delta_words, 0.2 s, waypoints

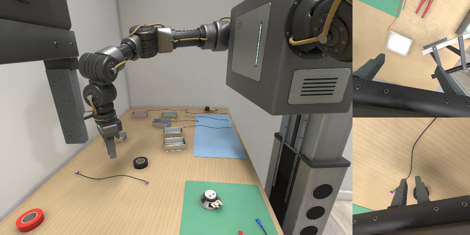R -231 334 536, 1 100 0, -54 0 84, 19. L -105 78 108, 0 100 0, 3 0 -100, 110. Base. Camera 433, -1 36 93, 100 3 0

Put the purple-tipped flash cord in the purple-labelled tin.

R left 17 down 44 near 5 cw 14 tipleft 1 L right 0 tipaway 0 B500500500
